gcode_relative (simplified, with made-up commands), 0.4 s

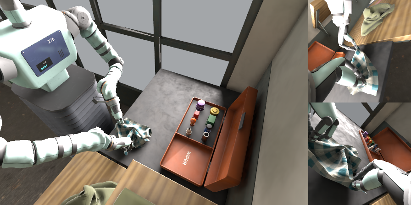R 509 -105 787, -1 0 -100, 70 72 -1, 0, tips 13 30 105, 18 42 106, 4 42 106. L 394 -1 787, -1 1 -100, -87 49 1, 0, tips 10 -31 106, 14 -43 105, 3 -41 106. Base. Camera 801 -325 1527, -32 55 -77, 88 47 -3

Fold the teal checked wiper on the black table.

T1 G91 G1 X-6.6 Y4.4 Z40.1 A0.1 B0.2 C-15.3 S0.0
T2 G91 G1 X6.0 Y14.3 Z40.0
